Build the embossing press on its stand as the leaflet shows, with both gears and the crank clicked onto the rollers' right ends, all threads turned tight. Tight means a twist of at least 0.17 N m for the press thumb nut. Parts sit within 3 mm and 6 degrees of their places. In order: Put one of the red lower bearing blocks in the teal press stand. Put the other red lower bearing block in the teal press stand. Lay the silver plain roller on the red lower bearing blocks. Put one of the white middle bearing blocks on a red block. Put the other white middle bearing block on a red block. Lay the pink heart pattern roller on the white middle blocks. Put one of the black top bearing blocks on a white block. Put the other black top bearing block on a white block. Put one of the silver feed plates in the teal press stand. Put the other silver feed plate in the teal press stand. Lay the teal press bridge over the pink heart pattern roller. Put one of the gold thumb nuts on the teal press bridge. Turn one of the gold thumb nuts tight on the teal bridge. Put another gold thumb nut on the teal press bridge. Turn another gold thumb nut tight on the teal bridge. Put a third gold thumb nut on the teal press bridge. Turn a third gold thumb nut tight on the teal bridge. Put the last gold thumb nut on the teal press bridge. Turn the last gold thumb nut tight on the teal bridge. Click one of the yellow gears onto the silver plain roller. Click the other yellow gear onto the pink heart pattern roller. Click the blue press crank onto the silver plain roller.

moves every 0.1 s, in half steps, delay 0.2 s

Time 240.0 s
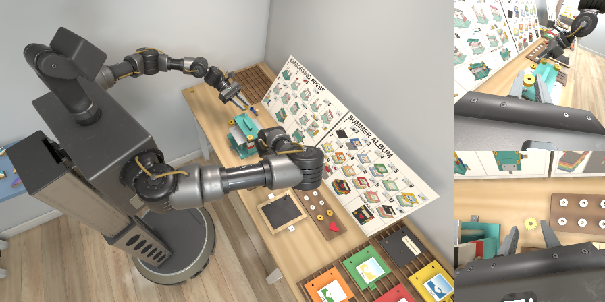C557 R555741396538587532565500424046e550643327 L519711446570534438433500425022e407670483

L499504498
L499502498
hold
hold
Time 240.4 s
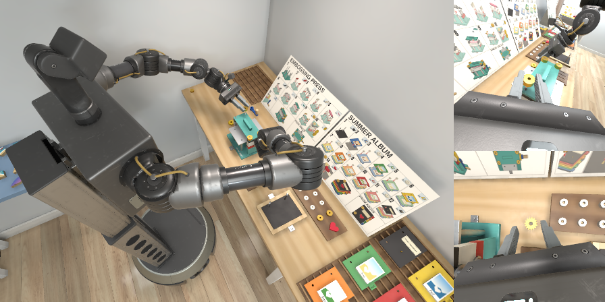C557 R554741396538587532565500424046e550643327 L519712445570534438433500425022e407671483

hold
L500504500
L500510500
L500518500
L500524500
L500526500
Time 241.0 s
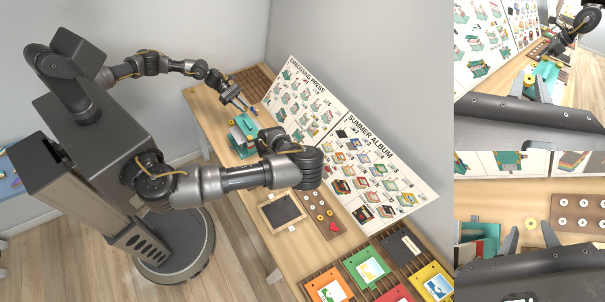C557 R554741396538587532565500424046e550643327 L519714446570534438433500425022e407672483

L500522500
L500514500
L500510500
L500504500
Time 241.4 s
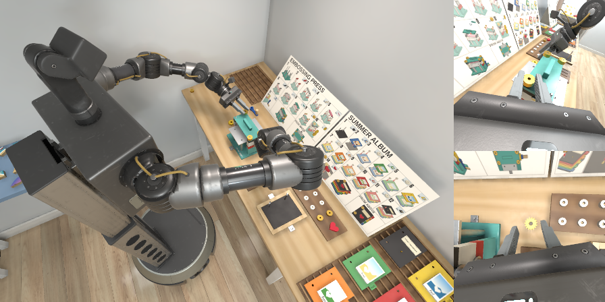C557 R554741396538587532565500424046e550643327 L519719445570534437433500425022e408674481

hold
hold
L500500500500500500511
hold
hold
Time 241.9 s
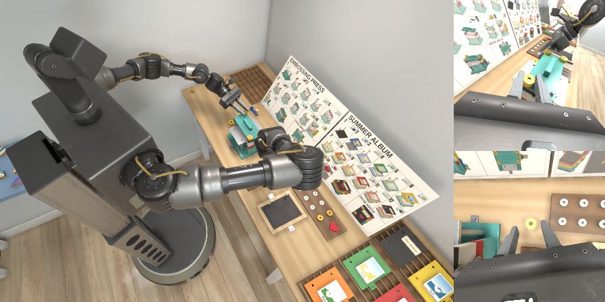C557 R554741396538587532565500424046e550643327 L519719445570534438433500425022e408674481

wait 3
L500498500
L500498500505500506500
L500498500510500513500
L499498498521500524500
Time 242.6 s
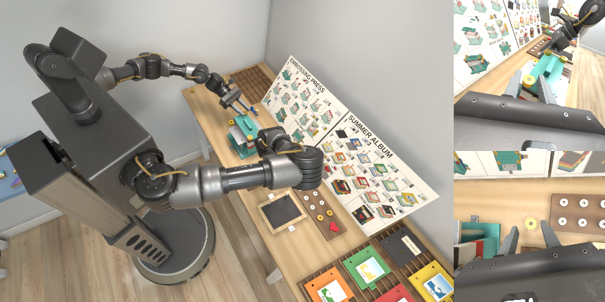C557 R554741396538587532565500424046e550643327 L519719446570535438434500425033e409674481

L497500500532500536500
L498502501540500542500
L497504502544500547500
L497504502545500549500
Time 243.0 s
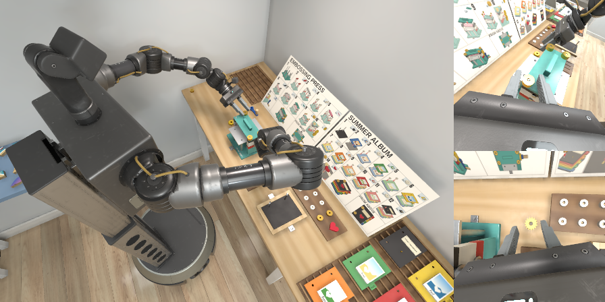C557 R554741396538587532565500424046e550643327 L519719446561557445434500425033e416660482

L498504504546500550500
L497506502546500550500
L497504502543500550500
L498504501541500547500
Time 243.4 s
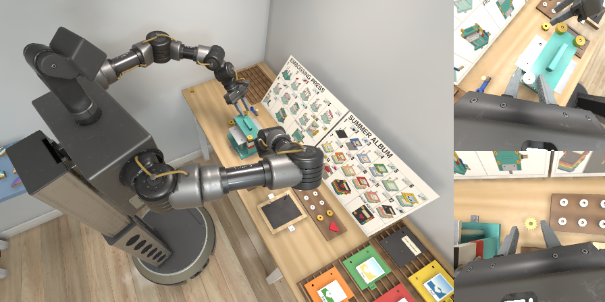C557 R554741396538587532565500424046e550643327 L518721446536588468433500425033e435642468

L497504500537500542500
L504500495529500528500e564488360
L504496495519496518500e534478413
L495498504510460513500e516482458
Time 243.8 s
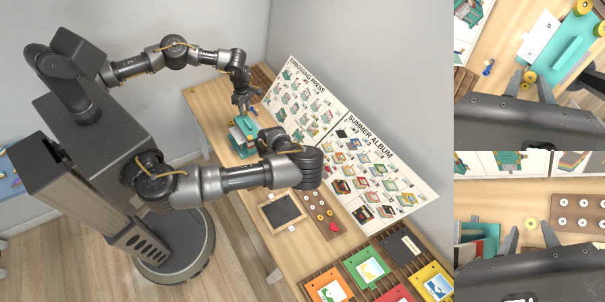C557 R555741396538587532565500424046e550643327 L518722447507600494434500425033e454637438

L494500505502418506500e503492485
L498500504500392500500e498496501
L500500500500386500500e500500500
L500500497500386500500e500500500
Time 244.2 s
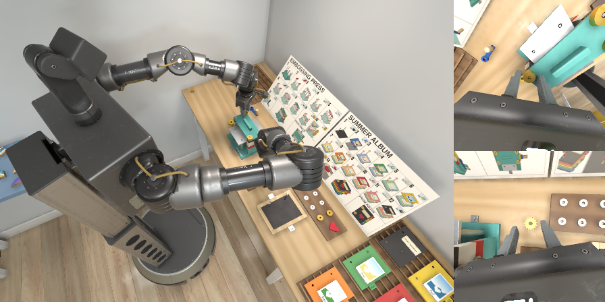C557 R554741396538587532565500424046e550643327 L518721447500600500465500406033e456634433

L500500497500386500500e502502499
L498500501500388500500e500502500
L498500501500386500500e500500500
L500500500500388500500e499500498
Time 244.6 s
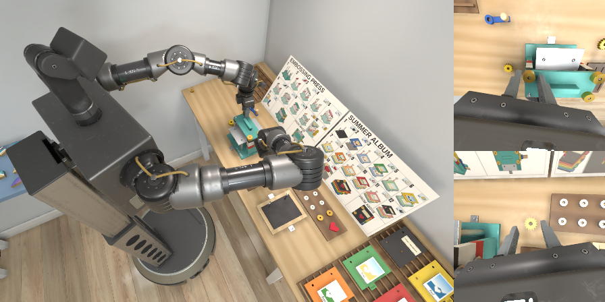C557 R554741396538587532565500424046e550643327 L518721447500600500552500415033e456634433

L500500500500388500500e500500500
L499500498500386500500e497500500
L500500500500384500500e500500500
L500500500500386500500e500498500
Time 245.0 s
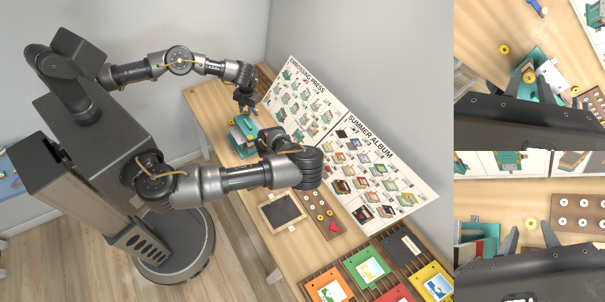C557 R555741396538587532565500424046e550643327 L518721447500600500595500468033e456634433

L500498500500388500500e500498500
L498500501500386500500e498500501
L500500500500386500500e503502500
L500500500500386500500e499500498
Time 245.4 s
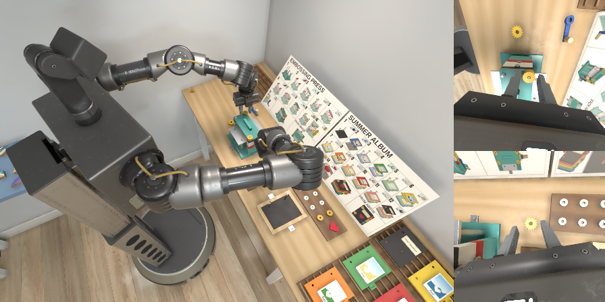C557 R554741396538587532565500424046e550643327 L518721447500600500584500555033e456634433

L499500498500388500500e500500500
L497500500500386500500e500500503
L498500501500386500500e500502500
L500500500500386500500e499498498
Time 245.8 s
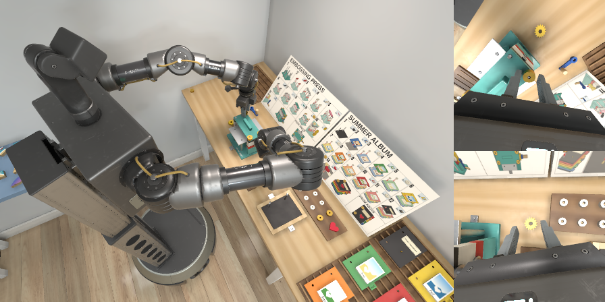C557 R555741396538587532565500424046e550643327 L518721447500600500529500596033e456634433

L500498500500392500482e503500500
L500498500500426500500
hold
L500500500500494500500
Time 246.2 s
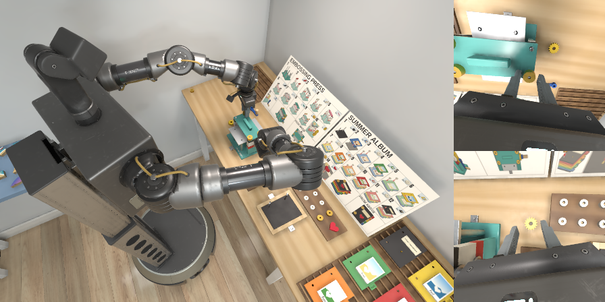C557 R554741396538587532565500424046e550643327 L518721447500600500454500589025e456635433

hold
L498502501
L498506501e499496506
hold
hold
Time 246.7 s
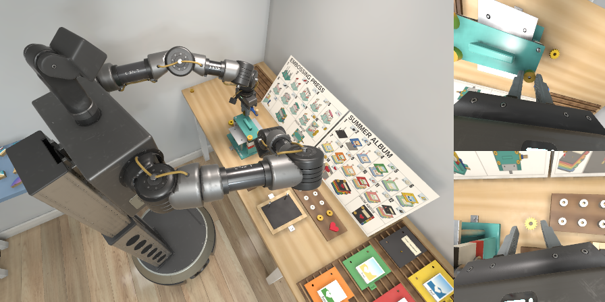C557 R554741396538587532565500424046e550643327 L518721447500600500449500586024e456635433

hold
L500506500500546500500
L500506500500594500500e499490506
L497506500500620500500e496494505
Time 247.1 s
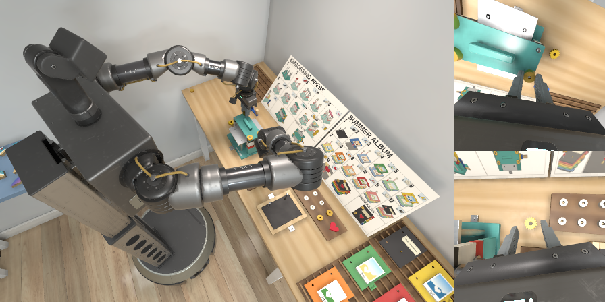C557 R554741396538587532565500424046e550643327 L518721447500600500450500587024e456634433

L497506500500620500500e498504501
L500506500500622500500e501504502
L500506500500622500500e500504500
L498506501501624502500e500500497
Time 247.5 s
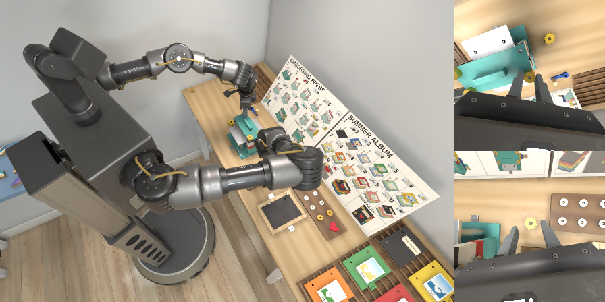C557 R554741396538587532565500424046e550643327 L518721447500600500529500596024e455633434

L498504501501622502500e502504496
L500504500500622500500e502508499
L500504500500622500500e499504498
L500504500500622500500e500500500
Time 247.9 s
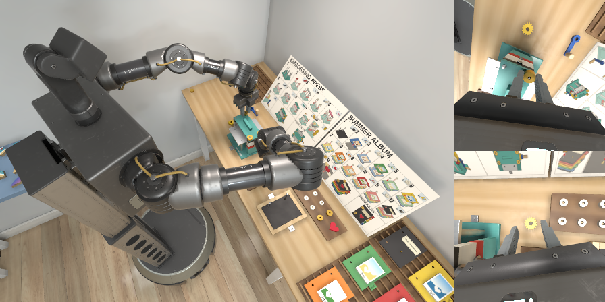C557 R554741396538587532565500424046e550643327 L518721447500600500591500541024e456633434

L500504500500622500500e500500500
L500502500500622500500e500502500
L499502498500622500500e501504502
L499502498500620500492e500504500
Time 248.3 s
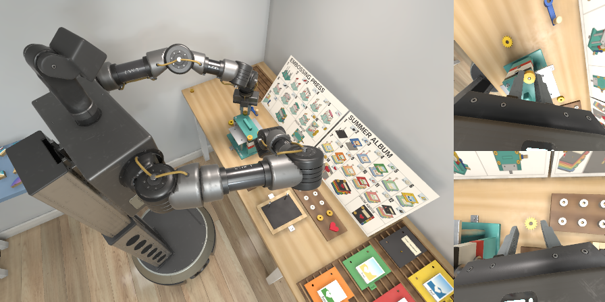C557 R554741396538587532565500424046e550643327 L518722447500600500591500458022e456633434

L498502501500620500500e497500500
L498502501500620500500e498498501
L500502500500620500500e503502500
L500504500500618500500e500504497
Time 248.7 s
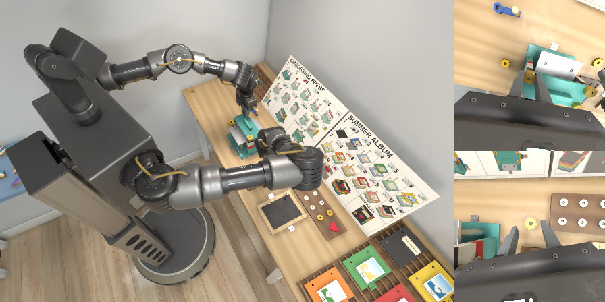C557 R554741396538587532565500424046e550643327 L518722447500600500528500404022e455633434

L500504500500620500500e502504499
L498504501500620500500e501502502
L498502501500622500500e501502502
L498502501500622500500e498496501
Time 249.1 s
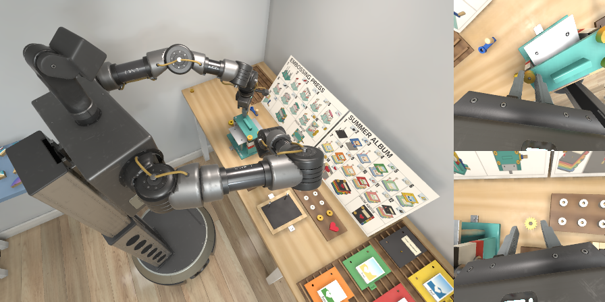C557 R554741396538587532565500424046e550643327 L518722447500600500439500421022e456633434

L498502501500622500500e498496501
L500504500500620500500
L500504500502612499500
L498502501500574500500
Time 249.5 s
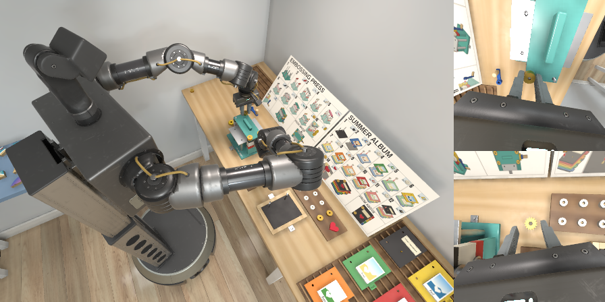C557 R554741396538587532565500424046e550643327 L518722446500600500401500484022e455632434

hold
L501502502500504500500
hold
hold
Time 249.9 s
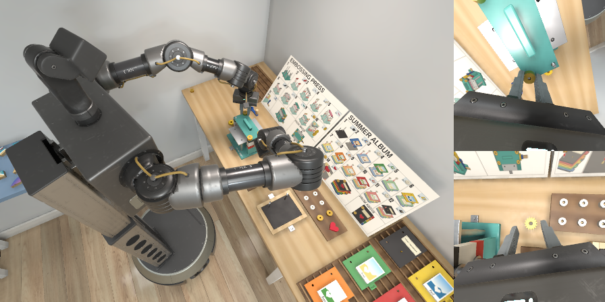C557 R554741396538587532565500424046e550643327 L518722446500600500404500527022e455629434

L501502502500498500510
L501502502500490500509
L501502502500452500500
L500500500500410500500
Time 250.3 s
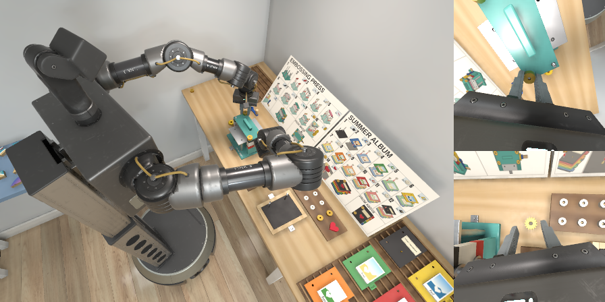C557 R554741396538587532565500424046e550643327 L518722447500600500403500525026e455630434

L500498500500384500500
L497498500500380500500
L499498498500380500500e502510496
L500498500500380500500e503500500
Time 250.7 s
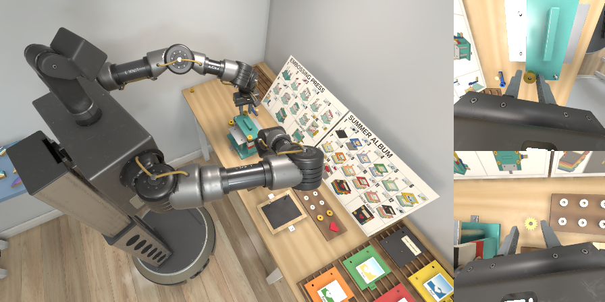C557 R554741396538587532565500424046e550643327 L518722447500600500411500454031e456635433

L500496500500380500500e501496502
L500498500500380500500e500498500
L500498500500380500500e500498500
L500500500500378500500e500500500
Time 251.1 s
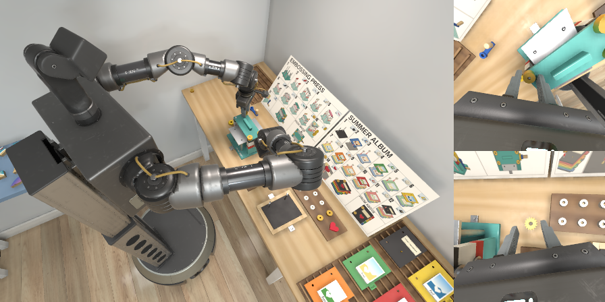C557 R554741396538587532565500424046e550643327 L518721447500600500485500401031e456634433

L498500501500378500500e500500503
L498500501500380500500e498500501
L500498500500380500500e500498500
L499500498500380500500e500500500
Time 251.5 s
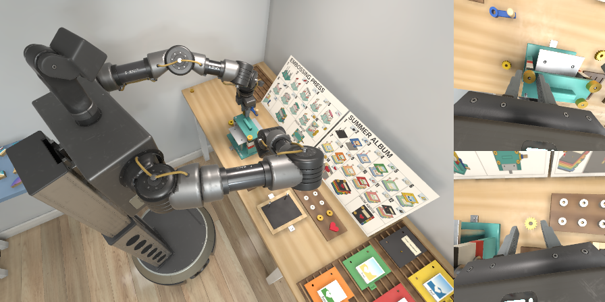C557 R554741396538587532565500424046e550643327 L518721447500600500557500418031e456634434

L499500498500380500500e499502498
L500500500500382500500e499500498
L501500502500378500500e500502497
L500500500500378500500e502502499
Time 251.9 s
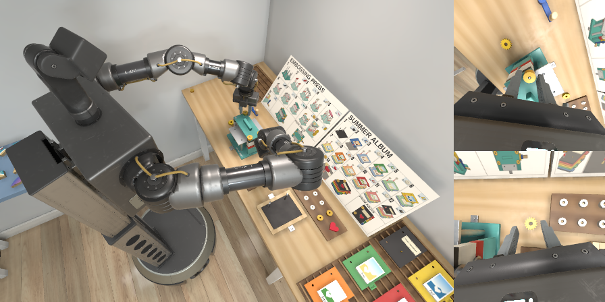C557 R554741396538587532565500424046e550643327 L518721447500600500600500499031e456634433

L499500498500378500500e500500500
L498500501500380500500e498498501
L498498501500380500500e500500500
L500498500500380500500e502498499
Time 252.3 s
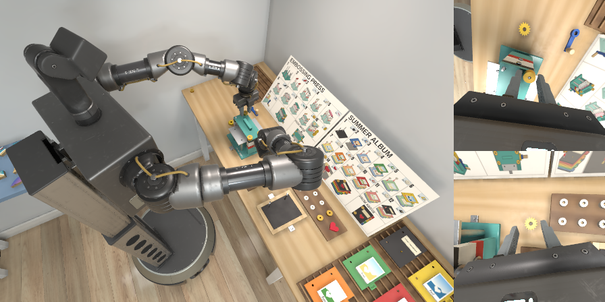C557 R554741396538587532565500424046e550643327 L518721447500600500573500568031e456635433

L500500500500380500500e500500497
L500500500500380500500e503500500
L499500498500378500500e501498502
L500500500500386500483e501498502
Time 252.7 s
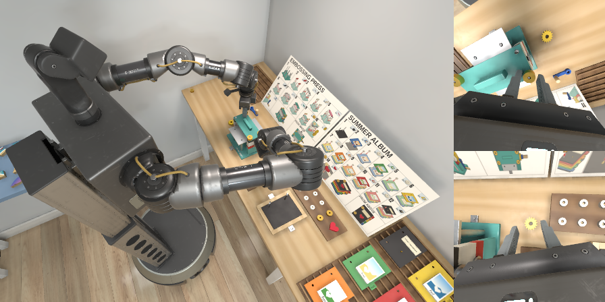C557 R554741396538587532565500424046e550643327 L518721447500600500498500600031e456634433

L498498501500428500500
L498500501499480498500
L500500500499544498500
L500500500500592500500e500494500
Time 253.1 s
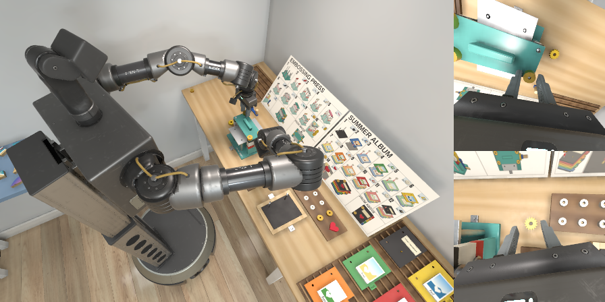C557 R554741396538587532565500424046e550643327 L518721447500600500448500586031e456634434

L499500498501618502500e502494496
L500500500500622500500e503502500
L498500501500624500500e497500500
L500500500500624500500e499500498
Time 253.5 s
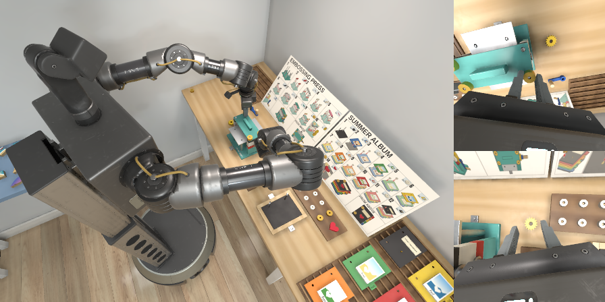C557 R554741396538587532565500424046e550643327 L518721447500600500520500598024e456633434

L498502501500624500500e500502500
L500502500500622500500e502504499
L500502500500622500500e499498498
L500502500500622500500e500496500
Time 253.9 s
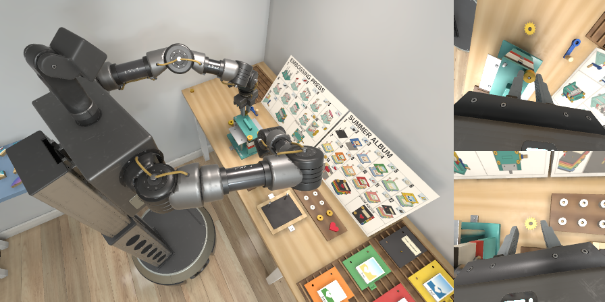C557 R554741396538587532565500424046e550643327 L518721447500600500588500547024e456633434

L498502501500626500500e498498501
L498502501500624500500e500504500
L498502501500622500500e500504500
L500502500500624500500e500504497
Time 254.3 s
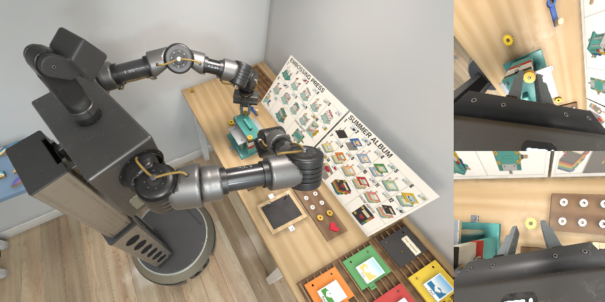C557 R554741396538587532565500424046e550643327 L518721447500600500588500453024e455632434

L500502500500624500500e502502499
L500502500500624500500e502500499
L498502501500624500500e500502500
L500502500500624500500e501500502
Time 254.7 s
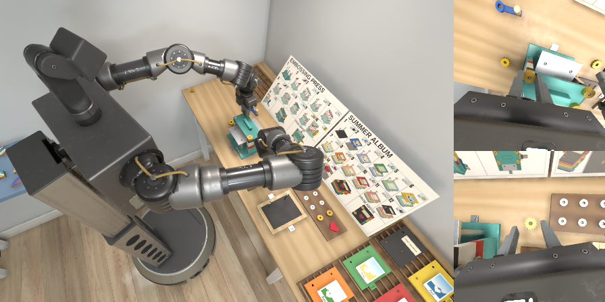C557 R554741396538587532565500424046e550643327 L518721447500600500521500402024e456633434

L500502500500624500500e501500502
L498502501500624500500e500498503
L498502501500622500500e501504502
L498502501500622500500e500504500
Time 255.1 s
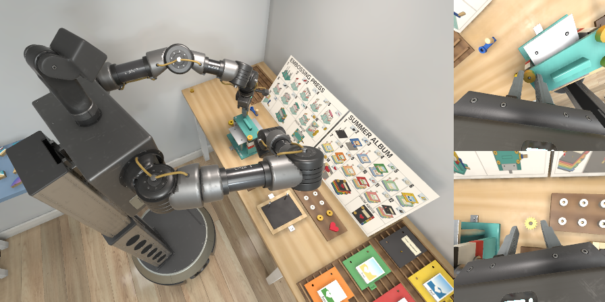C557 R554741396538587532565500424046e550643327 L518721446500600500446500416024e456632434

L500502500500624500500e501500502
L500502500500626500500
L501502502500624500500
L498502501500614500500
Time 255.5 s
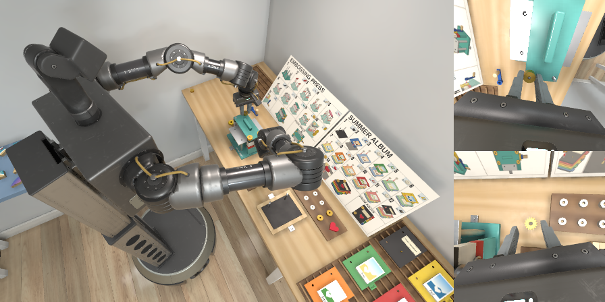C557 R554741396538587532565500424046e550643327 L518721447500600500400500498024e455631434

L500502500500574500500
L500502500500532500500
hold
L500502500
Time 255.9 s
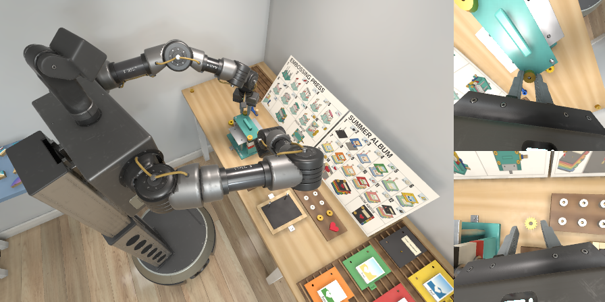C557 R554741396538587532565500424046e550643327 L518721447500600500409500542024e455629434

hold
L500502500500498500510
L500502500500498500507
L500502500500472500500
L500500500500426500500
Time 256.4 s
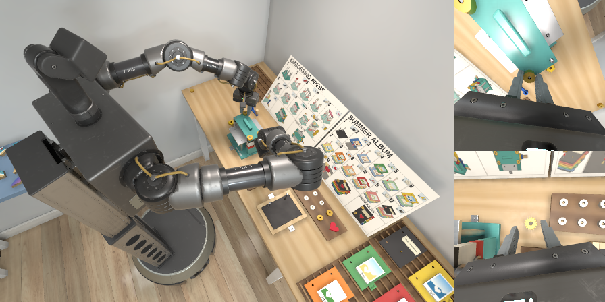C557 R554741396538587532565500424046e550643327 L518722447500600500409500541034e455629434

L500498500500390500500e504532492
L498498501500378500500
L497500500500376500500e503516498
L500502500500376500500e501500502
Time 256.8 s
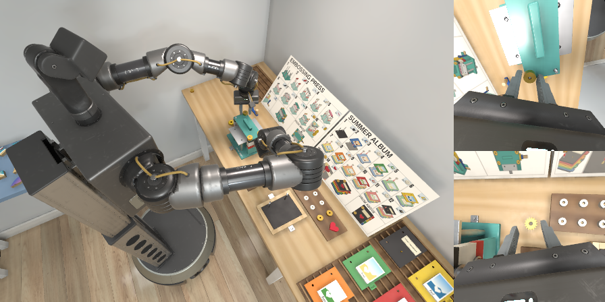C557 R554741396538587532565500424046e550643327 L518721447500600500403500477031e456634433

L500500500500378500500e498494501
L500498500500378500500e500496500
L500498500500376500500e500500500
L500500500500374500500e500502500
